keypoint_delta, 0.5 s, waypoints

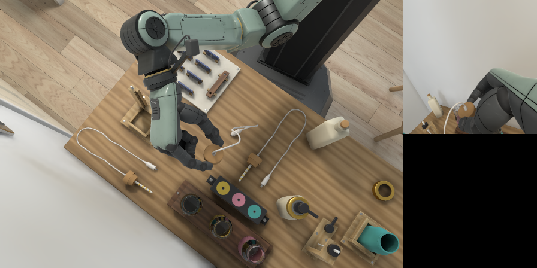R 18 681 94, 72 57 -41, -43 -11 -90, 18, tips 19 29 149, 20 80 150, 8 54 76, -14 52 67. Camera 1032, 0 98 19, 100 0 0

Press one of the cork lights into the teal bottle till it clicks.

R457561407496500498509508525t506542484i508459481m500500500r500500500
